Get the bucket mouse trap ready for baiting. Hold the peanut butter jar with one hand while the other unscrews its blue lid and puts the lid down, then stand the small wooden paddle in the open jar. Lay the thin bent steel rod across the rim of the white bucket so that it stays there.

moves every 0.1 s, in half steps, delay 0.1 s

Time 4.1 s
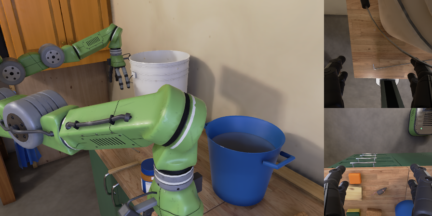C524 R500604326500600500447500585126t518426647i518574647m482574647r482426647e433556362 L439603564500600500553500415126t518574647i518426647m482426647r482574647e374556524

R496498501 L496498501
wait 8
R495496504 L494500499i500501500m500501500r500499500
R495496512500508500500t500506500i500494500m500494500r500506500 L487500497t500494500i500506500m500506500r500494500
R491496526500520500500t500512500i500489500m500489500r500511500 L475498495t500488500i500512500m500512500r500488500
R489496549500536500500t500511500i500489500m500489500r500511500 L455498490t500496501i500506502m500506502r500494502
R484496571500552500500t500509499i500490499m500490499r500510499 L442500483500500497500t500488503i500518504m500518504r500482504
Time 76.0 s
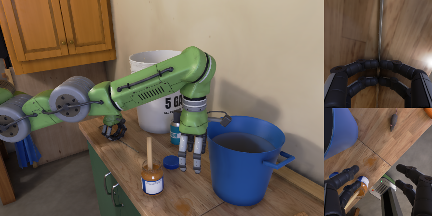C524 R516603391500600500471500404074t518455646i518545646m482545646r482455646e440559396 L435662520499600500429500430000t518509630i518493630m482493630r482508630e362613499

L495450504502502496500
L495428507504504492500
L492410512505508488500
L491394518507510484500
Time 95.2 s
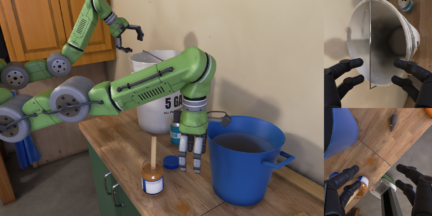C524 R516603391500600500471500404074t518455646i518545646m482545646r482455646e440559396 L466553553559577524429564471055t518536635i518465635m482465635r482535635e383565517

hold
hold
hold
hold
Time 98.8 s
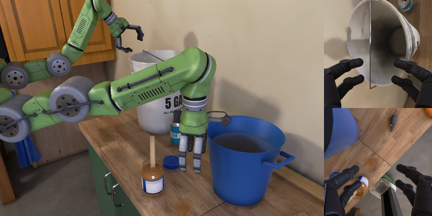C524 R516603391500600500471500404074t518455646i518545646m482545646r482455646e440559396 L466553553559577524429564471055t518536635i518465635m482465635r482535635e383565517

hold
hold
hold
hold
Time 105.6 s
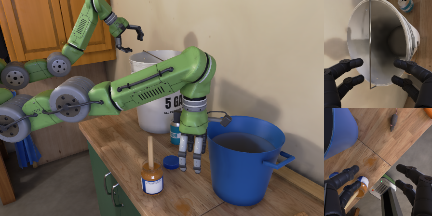C524 R516603391500600500470500405074t518455646i518545646m482545646r482455646e440559396 L466553553559577524429564471055t518536635i518465635m482465635r482535635e383565517

R461498540500538500500t500488500i500513500m500512500r500488500
R447498558500556500500t500490500m500510500r500490500
R434498574500572500500e453530537
R425500581500582500500i500502500
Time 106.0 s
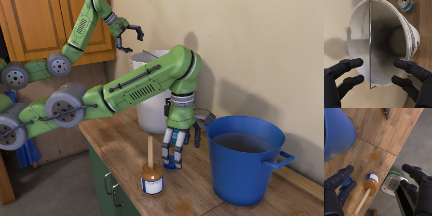C524 R508603401501600500441500419098t518443647i518557646m482557647r482443647e435564400 L466553553559577524429564471055t518536635i518465635m482465635r482535635e383565517

R423500585501584502500
R424504587501584502500
R431508583501578502500
R440518578500566503500
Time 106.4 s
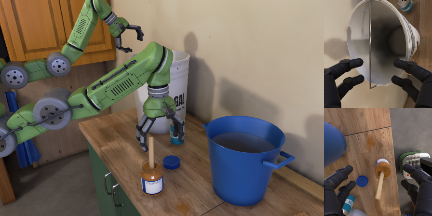C524 R492604419502600500405502468100t518442646i518558646m482558647r482442647e422570408 L466553553559577524429564471055t518536635i518465635m482465635r482535635e383564517

R457534573501546504500e472514529 Le503500503
R471548566501528502500e482522525
R485558554501514502500e492532522 Le501500502
R493560542
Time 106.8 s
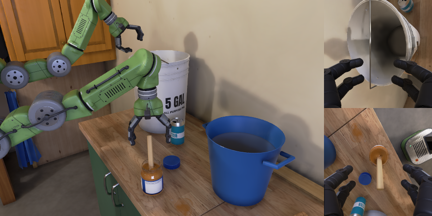C524 R484612433501600500400501498100t518442646i518558646m482558647r482442647e414574413 L466553553559577524429564471055t518536635i518465635m482465635r482535635e383565517

R496556527e499530508
R496554514
R497546505
R496538501
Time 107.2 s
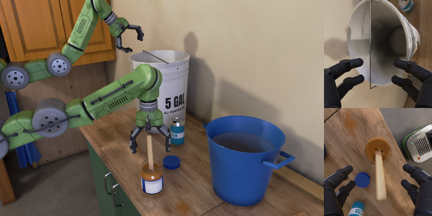C524 R484625438500600500400500498100t518442646i518558646m482558647r482442647e413581416 L466553553559577524429564471055t518536635i518465635m482465635r482535635e383564517

R497524500
R497514500
hold
R497500500
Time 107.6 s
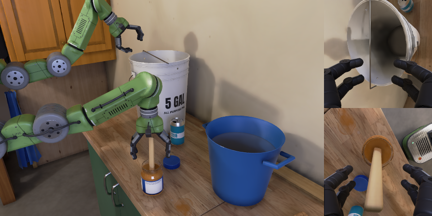C524 R484630439500600500400500498100t518442646i518558646m482558647r482442647e412585416 L466553553559577524429564471055t518536635i518465635m482465635r482535635e383565517

hold
hold
hold
hold
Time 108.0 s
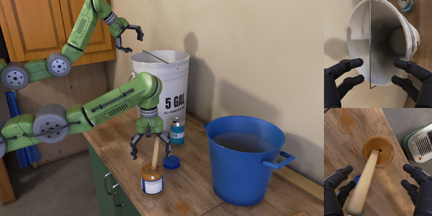C524 R484630439500600500400500498100t518442646i518558646m482558647r482442647e412585416 L466553553559577524429564471055t518536635i518465635m482465635r482535635e383565517

hold
R497500500
R497502500
R497502500
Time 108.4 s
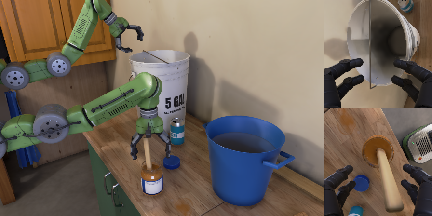C524 R484630439500600500400500498100t518442646i518558646m482558647r482442647e412585416 L466553553559577524429564471055t518536635i518465635m482465635r482535635e383565517

R497502500
R497502500
R497504500
hold
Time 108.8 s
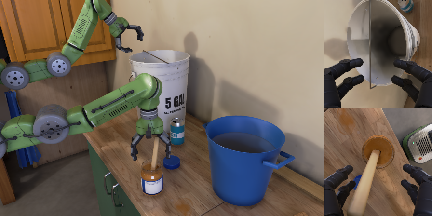C524 R484631439500600500400500498100t518442646i518558646m482558647r482442647e412586416 L466553553559577524429564471055t518536635i518465635m482465635r482535635e383565517

R497502500
R497502500
R496504498
R497504500
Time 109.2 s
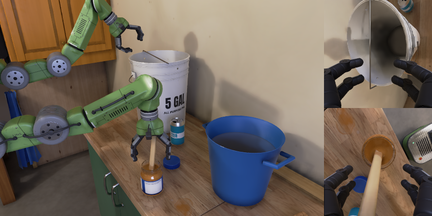C524 R484632439500600500400500498100t518442646i518558646m482558647r482442647e412586416 L466553553559577524429564471055t518536635i518465635m482465635r482535635e383565517

R497502500
R497500500
R497502500
hold
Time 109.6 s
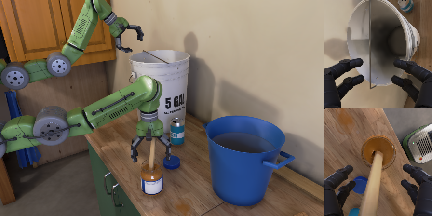C524 R484633438500600500400500498100t518442646i518558646m482558647r482442647e412587416 L466553553559577524429564471055t518536635i518465635m482465635r482535635e383565517

hold
hold
hold
hold
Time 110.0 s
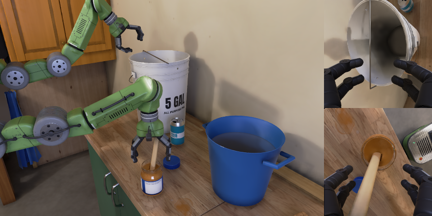C524 R484633438500600500400500498100t518442646i518558646m482558647r482442647e412587416 L466553553559577524429564471055t518536635i518465635m482465635r482535635e383565517

hold
hold
hold
hold
